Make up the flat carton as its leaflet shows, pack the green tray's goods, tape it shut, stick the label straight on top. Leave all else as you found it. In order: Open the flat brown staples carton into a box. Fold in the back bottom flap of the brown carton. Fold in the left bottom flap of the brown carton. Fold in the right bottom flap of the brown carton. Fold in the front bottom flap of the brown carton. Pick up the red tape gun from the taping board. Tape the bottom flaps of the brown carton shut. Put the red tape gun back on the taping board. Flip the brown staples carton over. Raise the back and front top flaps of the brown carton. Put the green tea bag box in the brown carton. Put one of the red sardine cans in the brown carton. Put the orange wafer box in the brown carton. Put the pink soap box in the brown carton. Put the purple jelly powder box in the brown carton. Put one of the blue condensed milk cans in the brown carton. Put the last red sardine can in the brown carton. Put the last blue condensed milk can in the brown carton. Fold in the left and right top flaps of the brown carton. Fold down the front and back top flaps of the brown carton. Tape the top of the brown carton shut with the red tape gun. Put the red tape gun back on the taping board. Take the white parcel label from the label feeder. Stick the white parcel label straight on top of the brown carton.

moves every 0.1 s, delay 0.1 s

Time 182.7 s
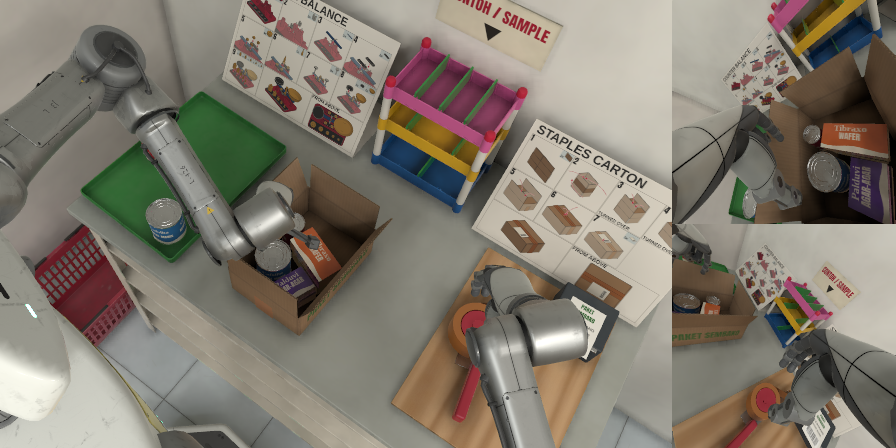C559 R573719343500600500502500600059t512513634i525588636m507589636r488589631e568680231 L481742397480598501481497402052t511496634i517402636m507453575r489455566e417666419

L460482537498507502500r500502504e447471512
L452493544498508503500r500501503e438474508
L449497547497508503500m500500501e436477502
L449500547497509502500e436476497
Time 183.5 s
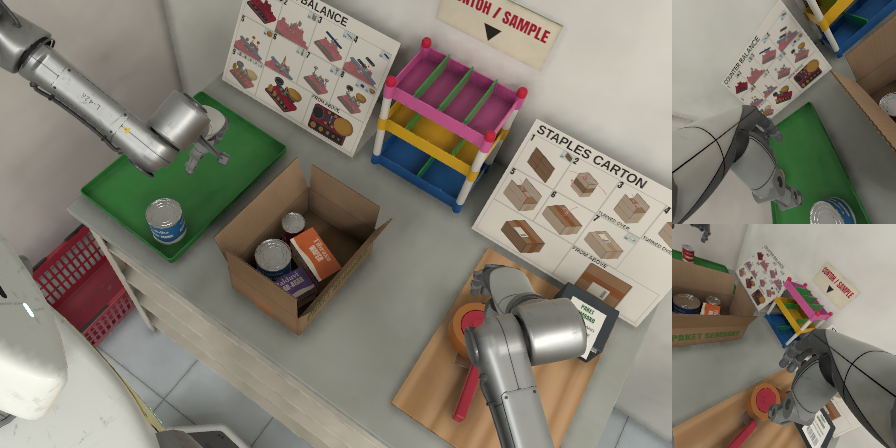C559 R573719344500600500502500600059t512513634i525588636m507589636r488589631e568680231 L441738437472596499458487410054t511497634i516401636m507453580r489456571e365644421

L453522544498508502500e473494490
L454525544498508501500e478500491
L454527543498508501500e483503493
L455527543498508501500e490505496
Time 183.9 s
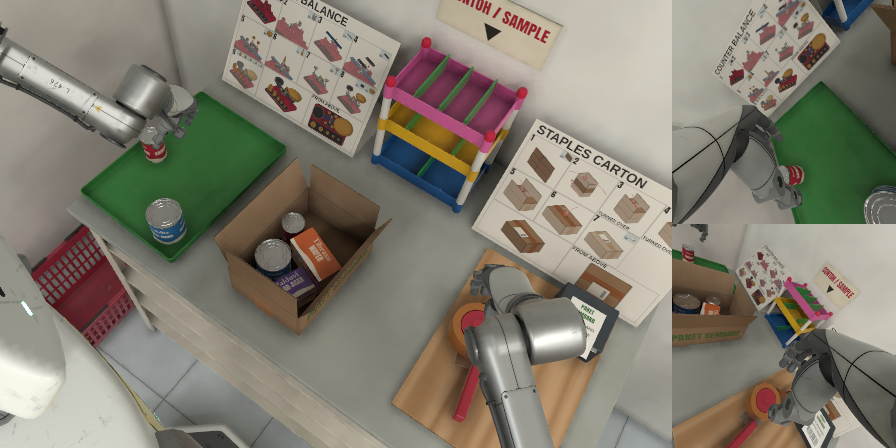C559 R573719344500600500502500600059t512513634i525588636m507589636r488589631e568680231 L424747455470595499449483416054t511497634i516401636m507453580r489456571e356642418

L456526541498508502500e496509499
L465521533499506501500e500509500
L476515522500504500500
L488507511500502500500
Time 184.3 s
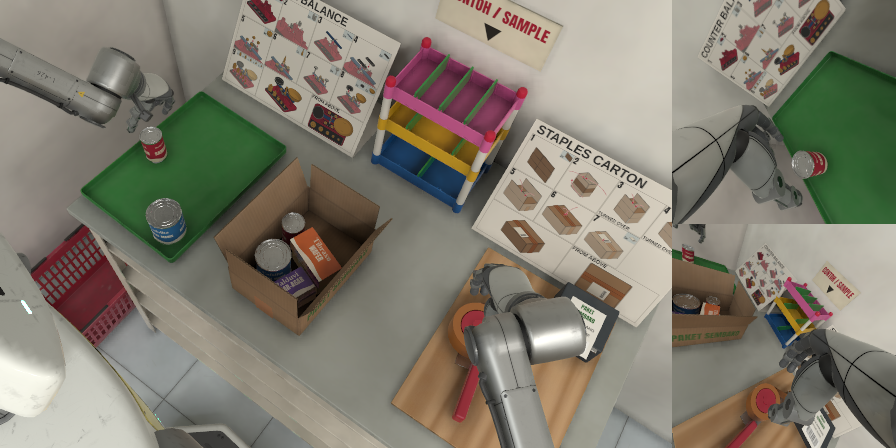C559 R572719344500600500502500600059t512513634i525588636m507589636r488589631e568680231 L408757472467595499441479422054t511497634i516401636m507453580r489456571e353644417

hold
L500499499501500500500
hold
hold
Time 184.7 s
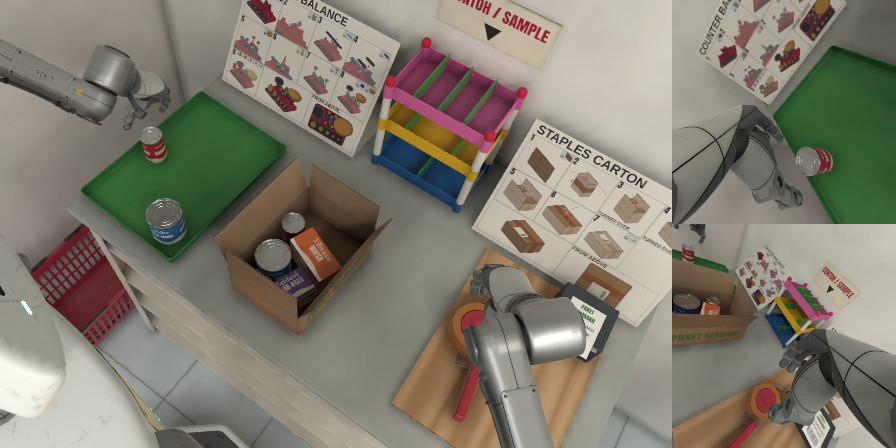C559 R573719344500600500502500600059t512513634i525588636m507589636r488589631e568680231 L406758474467595500440479423054t511497634i516401636m507453580r489456571e353645417

hold
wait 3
L501499498
hold
hold
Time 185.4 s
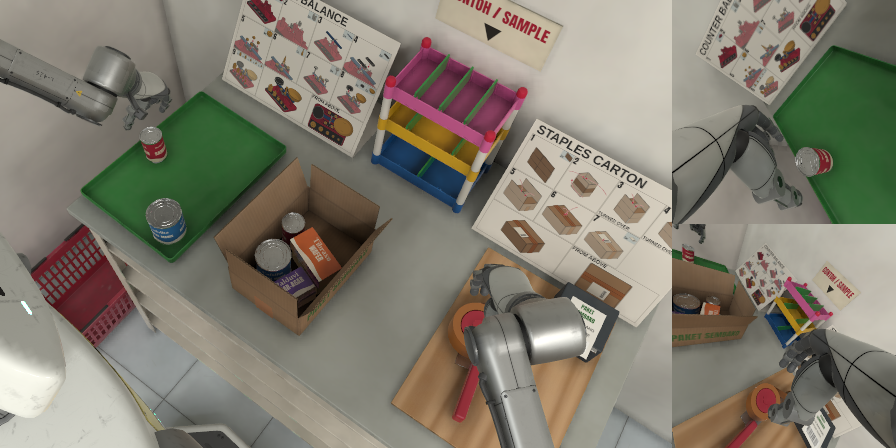C559 R573719344500600500502500600059t512513634i525588636m507589636r488589631e568680231 L406759473467595500440480422054t511497634i516401636m507453580r489456571e353645417

hold
L500506499t500499500i500501500
L500515498t501495500i500505500
L500527497t501492500i500508500
L500535497t500498500i500502500
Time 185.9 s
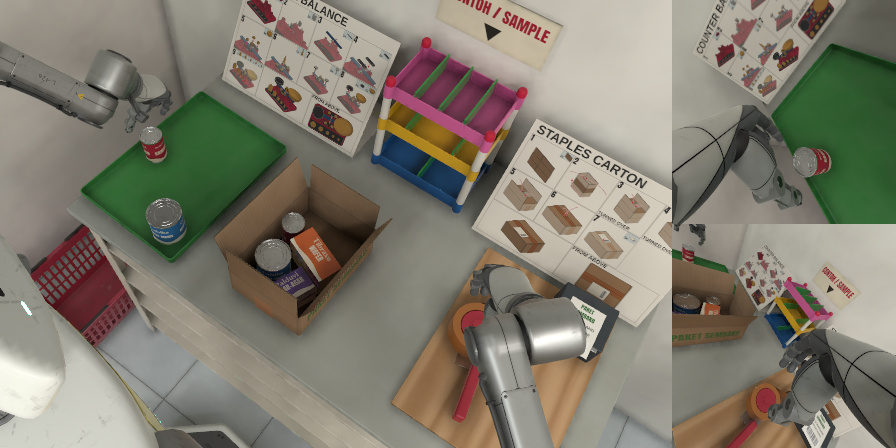C559 R573719344500600500502500600059t512513634i525588636m507589636r488589631e568680231 L407763473467595500440480423049t511494634i516404636m507453580r489456571e354650417

L500535498500500500500t500488500i501511500m500500498r500500498
L500529498t500499500i500501500m500499500r500501500
L500519498t500498500i500502500m500500501r500500501
L500510498r500500501
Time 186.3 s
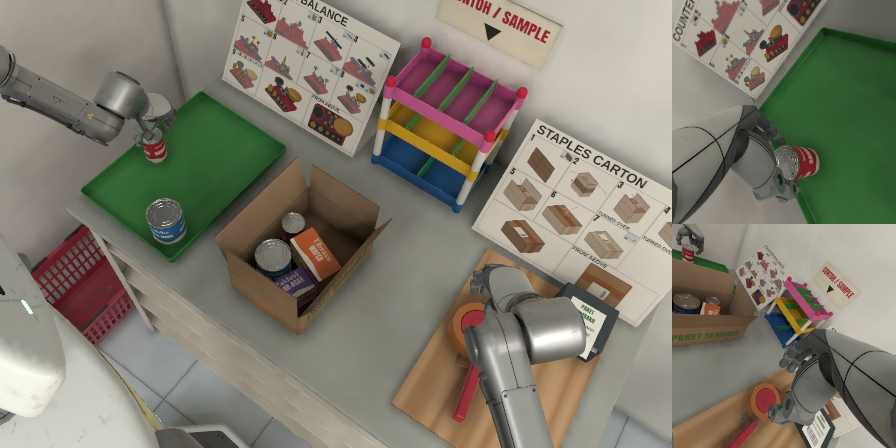C559 R573719344500600500502500600059t512513634i525588636m507589636r488589631e568680231 L407776473467594500440479423037t512486634i516412636m507453579r489457570e357659417

L500503499
L500500499
hold
hold
Lt500499500i500502500
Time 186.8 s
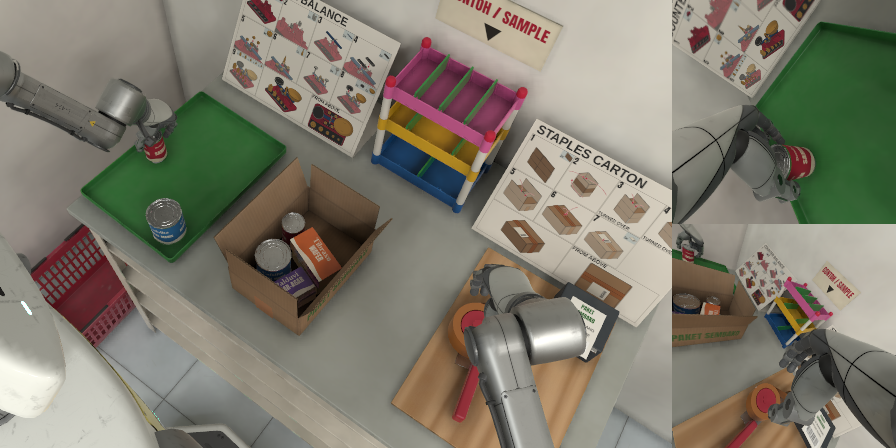C559 R573719344500600500502500600059t512513634i525588636m507589636r488589631e568680231 L407779473467595500440479423040t512488634i516410636m507453581r489457571e358662417

Lt500497500i500504500
Li500504500
Li500505500
Lt500499500i500505500
Lt500499500i500506500
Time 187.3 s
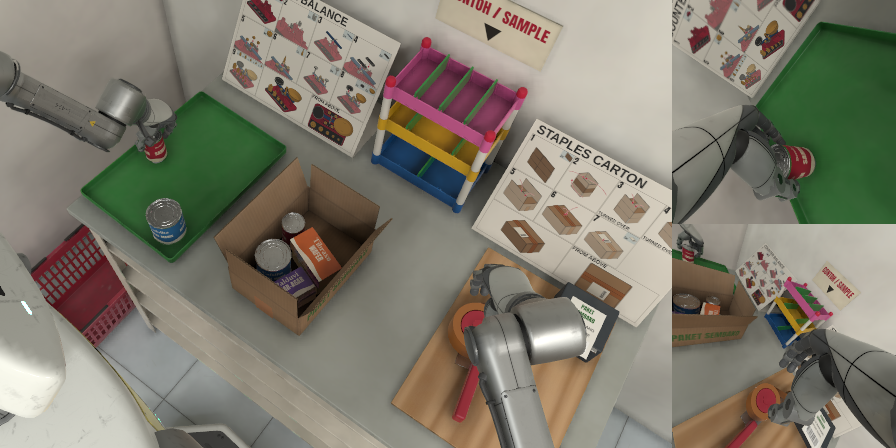C559 R573719344500600500502500600059t512513634i525588636m507589636r488589631e568680231 L407779473467595500440479423035t513485634i516415636m507453581r489457571e358662417

Lt500498500i500506500
Lt500497500i500501500
Lt500498499i500505499
Lt500489498i501513497m500500497r500500498
Lt501481497i502521495r500500497
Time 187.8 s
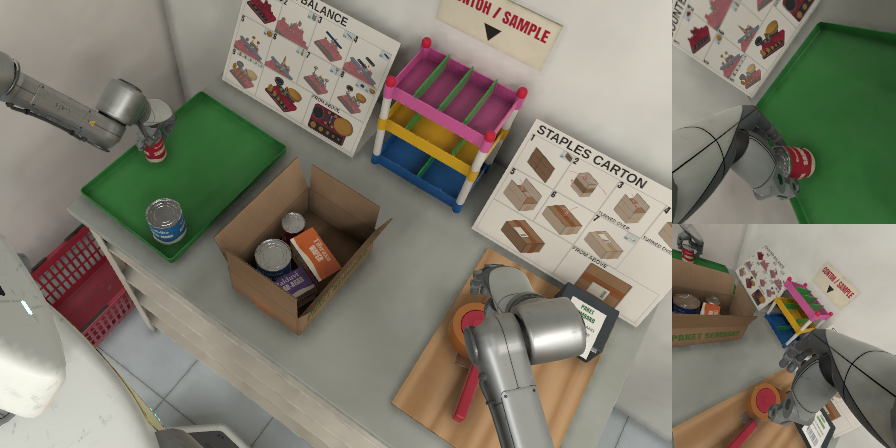C559 R573719344500600500502500600059t512513634i525588636m507589636r488589631e568680231 L407779473467595500440479423032t513485634i516420636m507453580r489457571e358662417

Lt501478497i502522495m500500496r500500497
L500495499t502477496i503522495m500500497r500500497
L500489499t502477496m500500497r500500497e504491504
L500475499t501478496m500500497r500500497
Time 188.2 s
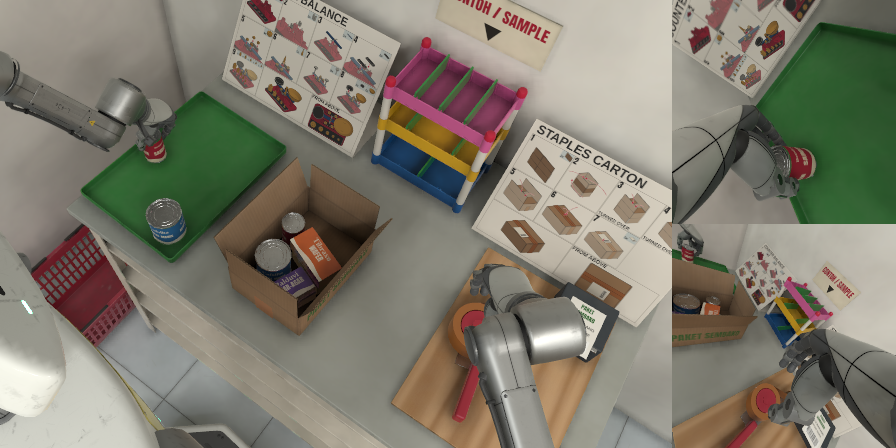C559 R573719344500600500502500600059t512513634i525588636m507589636r488589631e568680231 L407778473467595500440479423030t513483634i516421635m507453576r489456567e358662417

L500456499t501478496i502523494m500500497r500499497
L502442497500501500500t501478496m500500497r500499497
L506436495500504500500t501478496m500500497r500499497
L515439490499508501500t501478496m500500497r500499497
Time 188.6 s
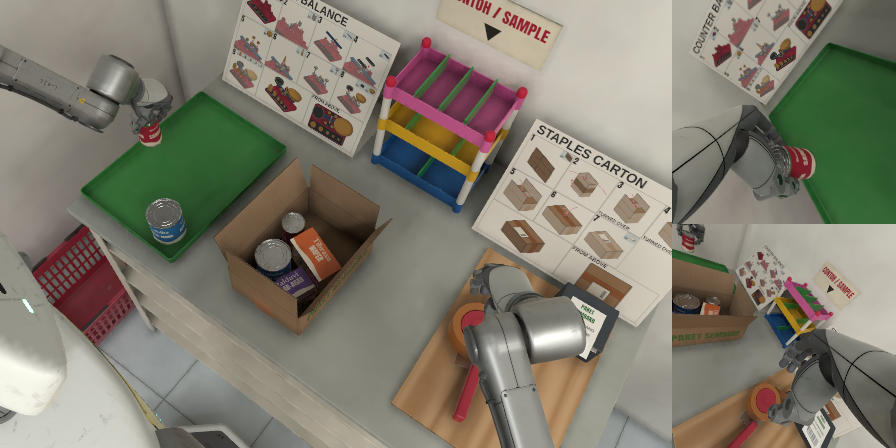C559 R572719344500600500502500600059t512513634i525588636m507589636r488589631e568680231 L407760473468595501439480423029t513483634i516421635m507453572r489455563e354649417

L527445484499514501500t501478496m500499497e499464498
L538452478499520500500t501478496r500499499e505470500
L546456474500524500500t501478496m500499498r500499499
L550461471500526501500t501478496m500499499
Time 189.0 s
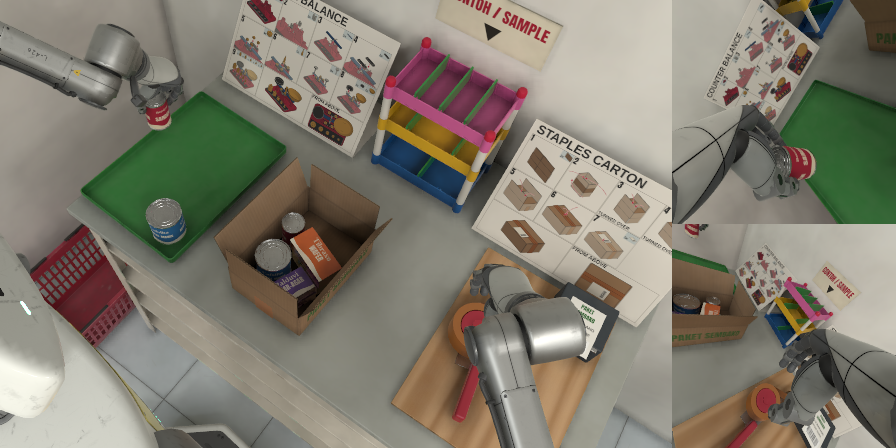C559 R573719344500600500502500600059t512513634i525588636m507589636r488589631e568680231 L420738466468595508423480439030t513483634i516421635m507452568r489454561e351633415

L552464470500526501500t501478496
L554471469499525500500t501478496
L556479468499525500500t501478496e532490512
L557488468499524500500t501478496e539494514
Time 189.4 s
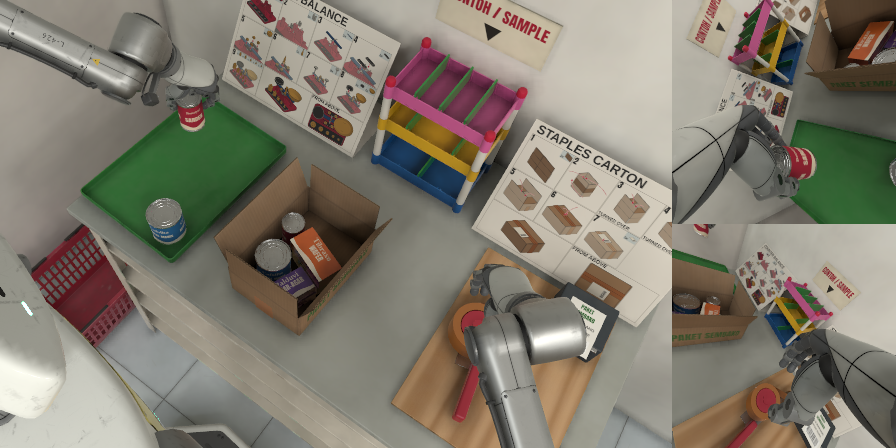C559 R572719344500600500502500600059t512513634i525588636m507589636r488589631e568680231 L442725453473594519406479472030t513483634i516421635m507451568r489454560e356627417

L558495468500522500500t501478496e542497514
L558501467500521500500t500478496e547502514
L559503466499521499500t500478496e551502512
L559503466499521499500t500478496
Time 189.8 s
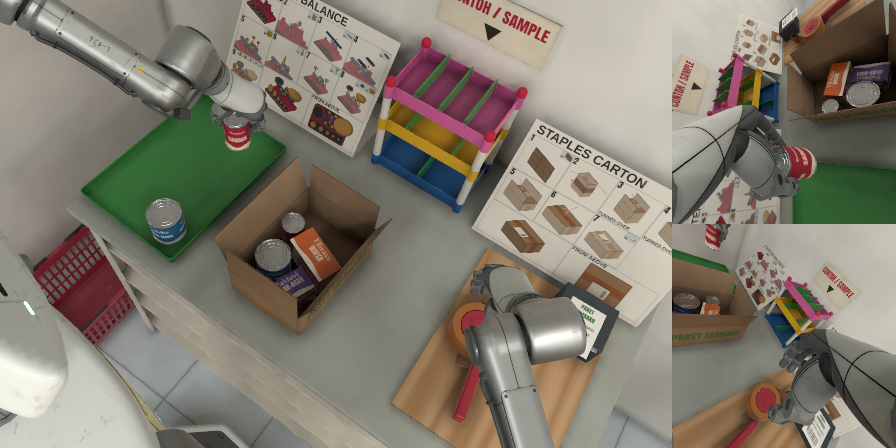C559 R573719344500600500502500600059t512513634i525588636m507589636r488589631e568680231 L467724439480594527402478504030t513483634i516421635m507451568r489454560e373625422

L558504466500521500500t500478496
L558503467500521499500t500478496
L556503469500520499500t500478496e559500499
L546502474500517499500t500478496e551497496
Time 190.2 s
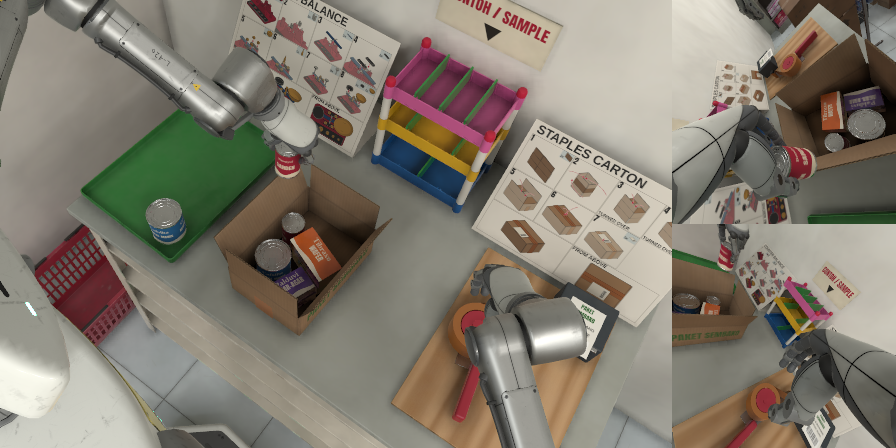C559 R573719344500600500502500600059t512513634i525588636m507589636r488589631e568680231 L492726425490594531408479534030t513483634i516421635m507451568r489454560e397626424

L531501481500512499500t500478496e538497495
L515500490500506499500t500478496
L504498496t500478496
L498498499t500478496
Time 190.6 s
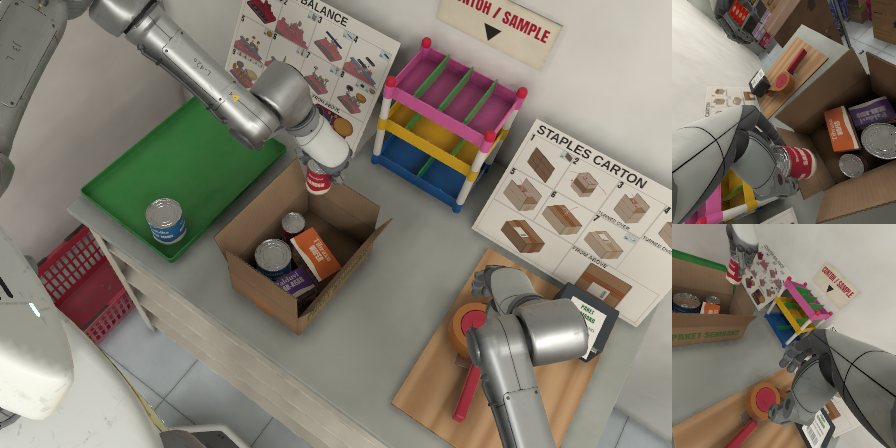C559 R573719344500600500502500600059t512513634i525588636m507589636r488589631e568680231 L505727418495594532415479548030t513483634i516421635m507451568r489454560e413625422

Lt500478496
Lt500478496
Lt500478496
Lt500478496
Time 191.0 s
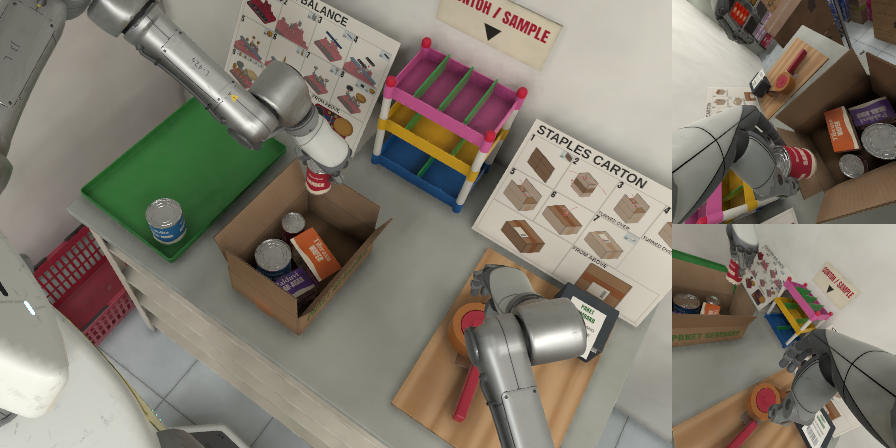C559 R573719344500600500502500600059t512513634i525588636m507589636r488589631e568680231 L504727418495595532414479547030t513483634i516421635m507451568r489454560e413625422

L497499500t500478496
Lt499478496
Lt499478496
Lt499478496
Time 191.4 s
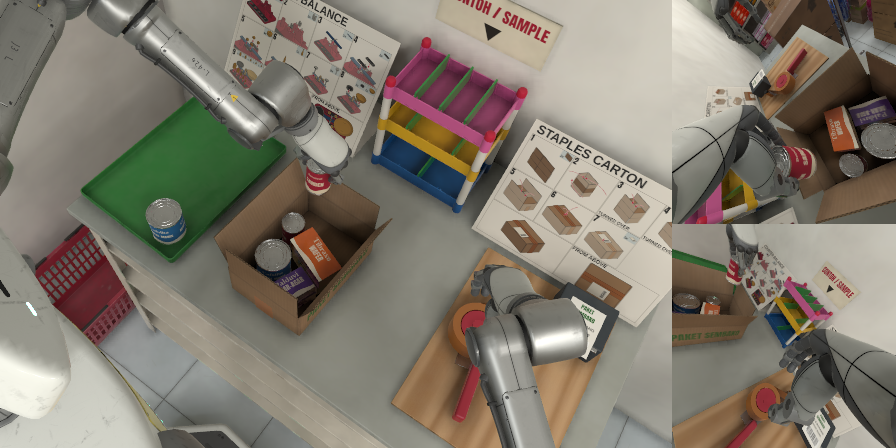C559 R573719344500600500502500600059t512513634i525588636m507589636r488589631e568680231 L504727418495595532414479547030t513483634i516421635m507451568r489454560e412625422

Lt499478496
L499500499t499478496
L499509500t499478496
L500522502t499478496
L501540504t499478496
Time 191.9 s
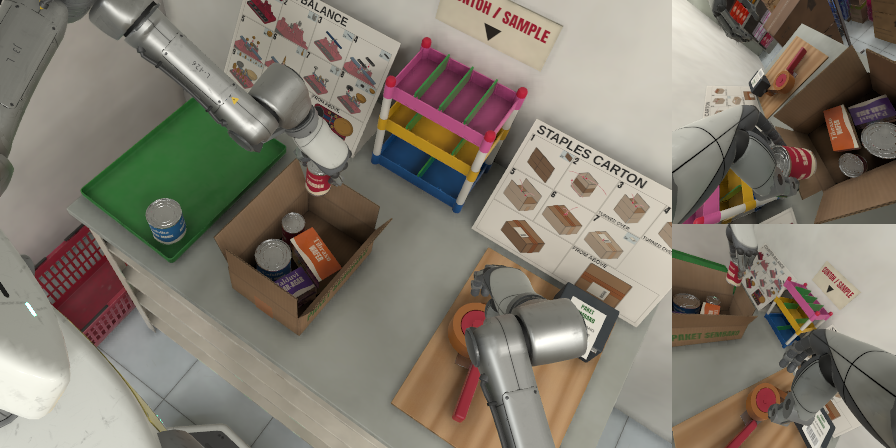C559 R573719344500600500502500600059t512513634i525588636m507589636r488589631e568680231 L504730418495595532414479547030t513483634i516421635m507451568r489454560e413626422

L502554506t499478496
L501560506t499478496
L500558504t499478496
L499554501t499478496
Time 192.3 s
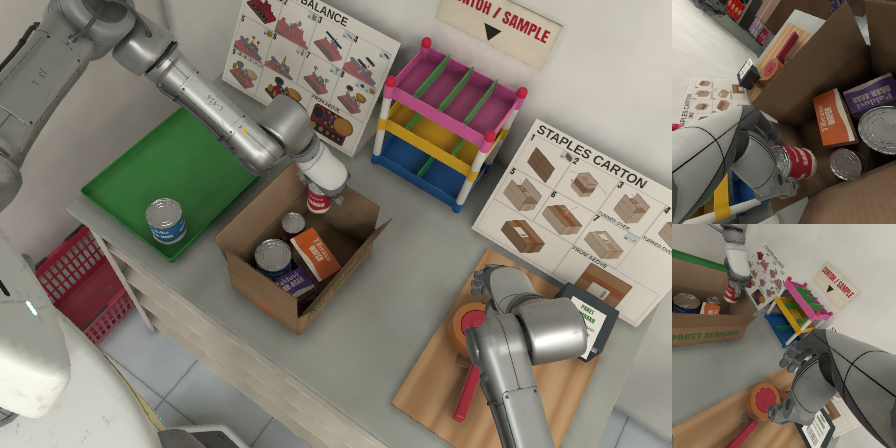C559 R573719344500600500502500600059t512513634i525588636m507589636r488589631e568680231 L506756421494595532414479547030t513483634i516421635m507451568r489454560e418649422

L499550499t499478496e513541492
L499542499t499478496e513534491
L499533499t499478496e510529491
L499520499t499478496e506519494
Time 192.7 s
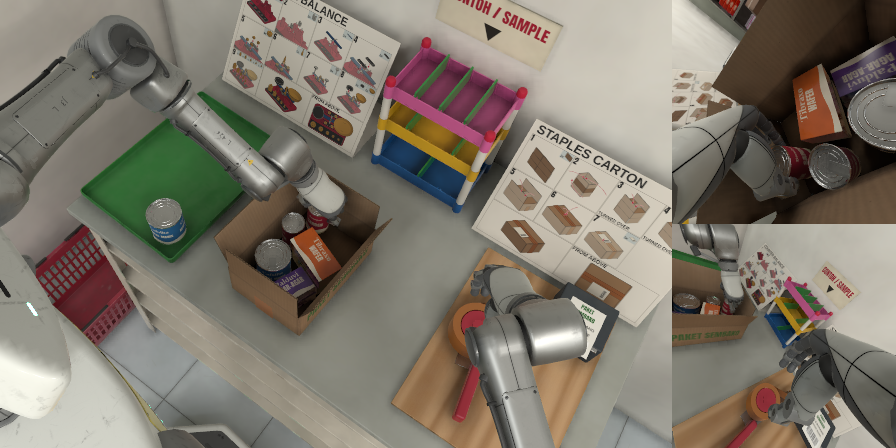C559 R573719344500600500502500600059t512513634i525588636m507589636r488589631e568680231 L506774421495595532414479547030t513483634i516421635m507451568r489454560e421661419

L498511499t499478496e505511496
L498503499t499478496e504505498
Lt498478496e504501499
Lt498478496
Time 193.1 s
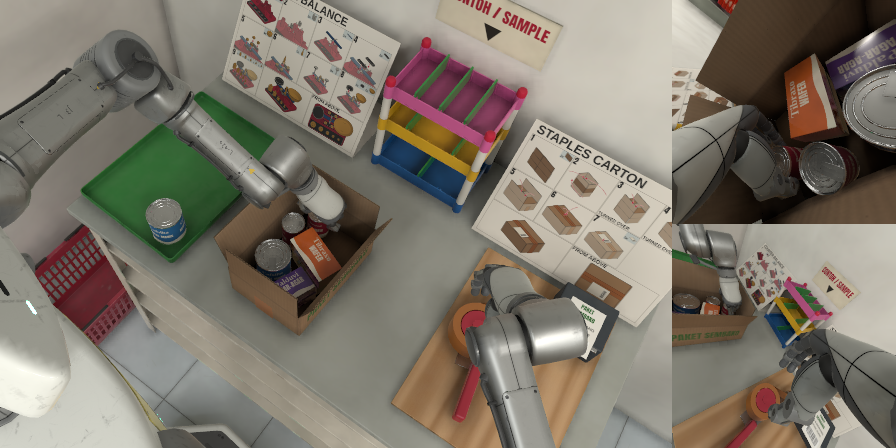C559 R573719344500600500502500600059t512513634i525588636m507589636r488589631e568680231 L506778421495595532414479547030t513483634i516421635m507451568r489454560e422666418

Lt498478496
Lt498478496
Lt498478496
L498499499t499489499i502512498
L498500499t500499500i500501500
Lt500501500i500499500
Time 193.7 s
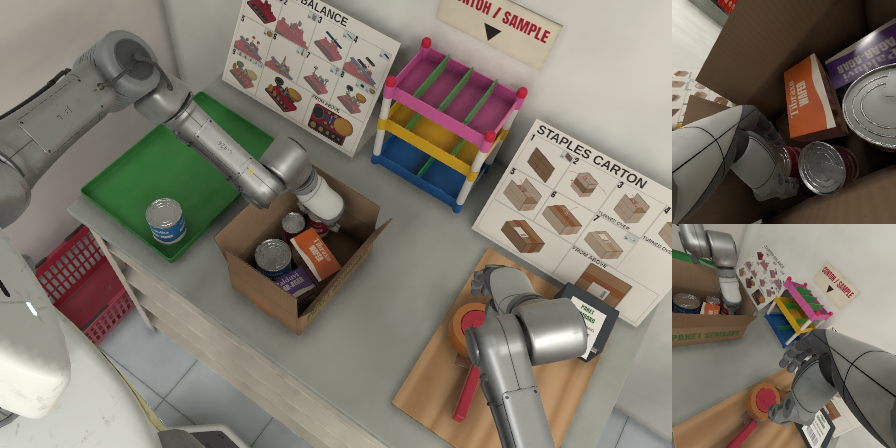C559 R573719344500600500502500600059t512513634i525588636m507589636r488589631e568680231 L506778421495595532414479547032t513484634i516421636m507451568r489454560e422667418

hold
L499495499t500500499i500499500
L499489499t500501500i500499500
L499476499t499504500i500495500m500500501r500500501
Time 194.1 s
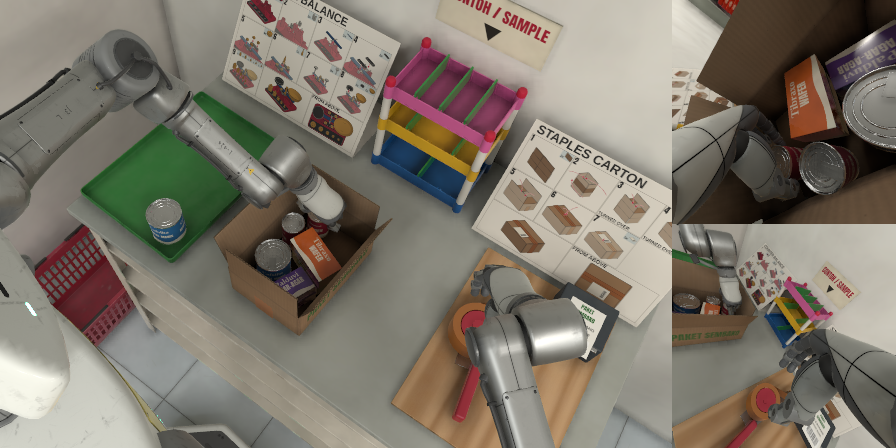C559 R573719344500600500502500600059t512513634i525588636m507589636r488589631e568680231 L506777421495595532414479547034t513485634i516419636m507451568r489454560e422666418

L498459498i500494500m500501506r500502505
L498444499t500501500r500501506
L498436499t500499500i500498500m500500506r500501506
L495436498500499501500t500497500m500500506r500501506
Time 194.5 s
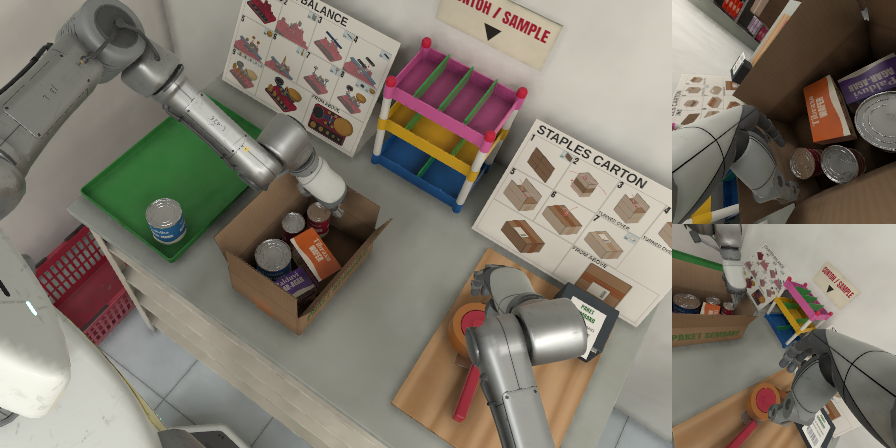C559 R573719344500600500502500600059t512513634i525588636m507589636r488589631e568680231 L506759421496594533414480547039t512488634i516413636m507452573r489455565e418654421

L488442498499496500500m500501506
L474456498499490499500r500501503
L457472498499484498500t500499500
L443486497499479498500m500500501
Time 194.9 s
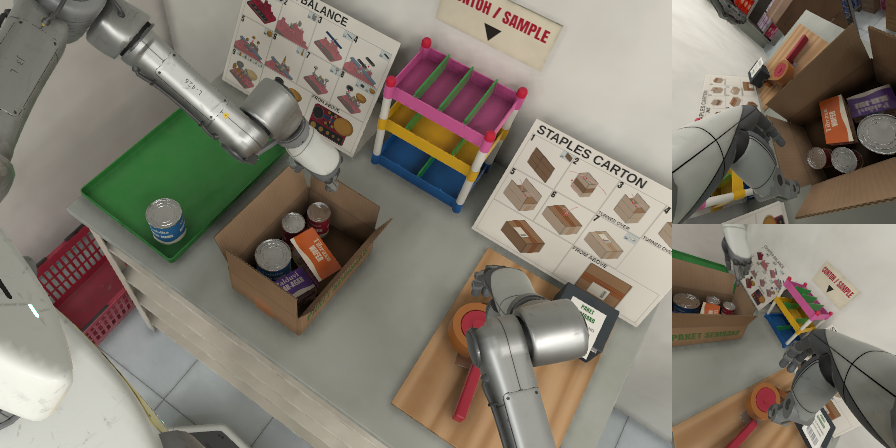C559 R573720344500600500502500600059t512513634i525588636m507589636r488589631e568680231 L496736421493595532408481535036t513486634i516413636m507453580r489457571e402638425

L435494497499475497500
L432499497499473496500e432516493
L431502496499473496500e435512488
L433507496499474496500
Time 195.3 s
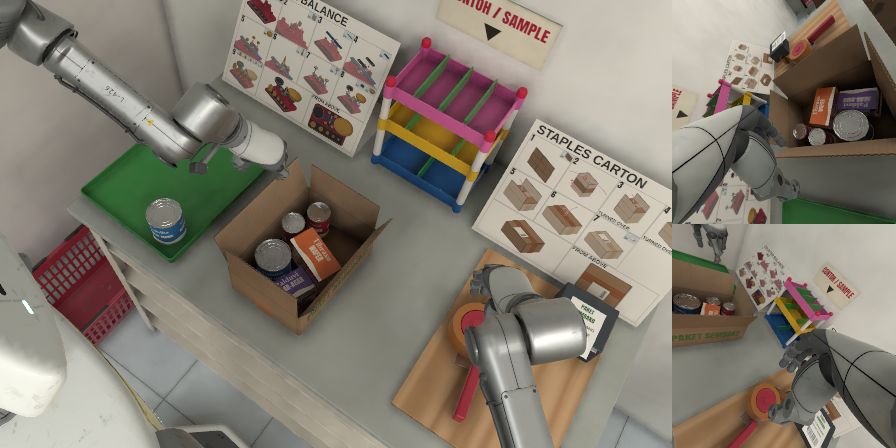C559 R572719344500600500502500600059t512513634i525588636m507589636r488589631e568680231 L472734421488595527401486504036t513486634i516413636m507453580r489457571e379643424

L436513496499475497500
L438521497499476497500
L440528497499477497500
L442534497499477497500
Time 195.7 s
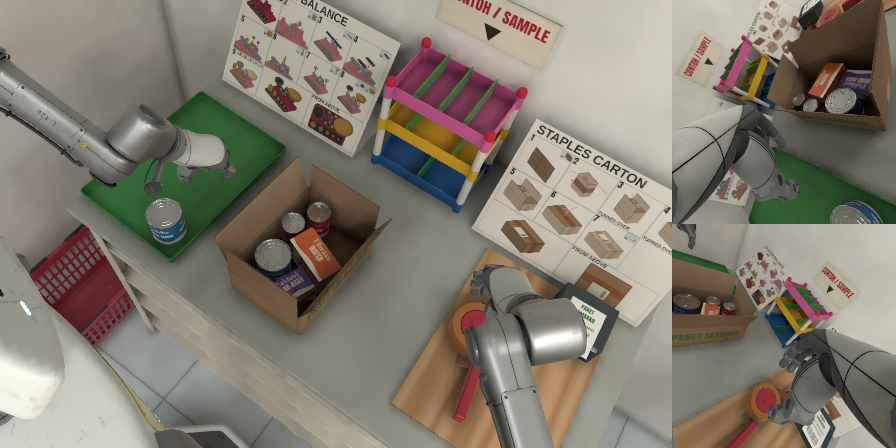C559 R573719344500600500502500600059t512513634i525588636m507589636r488589631e568680231 L442743420484597520407492465036t513486634i516413636m507453580r489457571e349649415

L445538498499478497500e472516482
L454535497500482498500
L467526497500488499500
L481515498500493499500
